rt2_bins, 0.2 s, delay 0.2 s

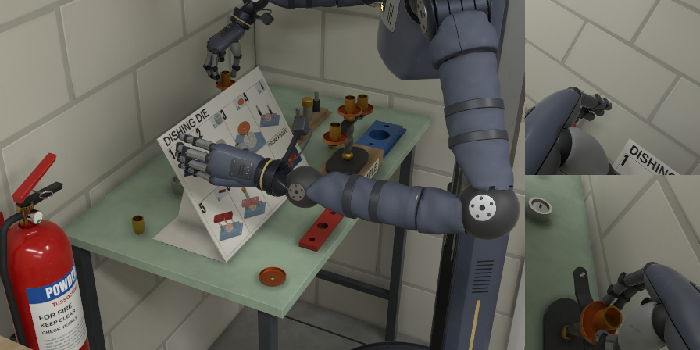R 443 -490 174, 0 -1 -100, 92 40 -1, 31, tips 15 24 124, 24 69 125, 6 70 125, -10 41 66, -21 39 59. L 476 133 303, 36 -91 -18, -90 -29 -32, 96, tips 15 12 123, 21 -106 124, 4 -106 125, -13 -107 122, -28 -104 102. Base. Camera 447 1398 989, -4 -86 -51, -100 6 -2

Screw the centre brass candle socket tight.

0 128 128 128 128 128 115 200 128 127 128 128 126 128 128 126 128 128 128 128 128 128 128 128 128 128 128 128 128 0 128 128 128 128 128 128 128 128 128 128 128 128 128 128 128 128 128 128
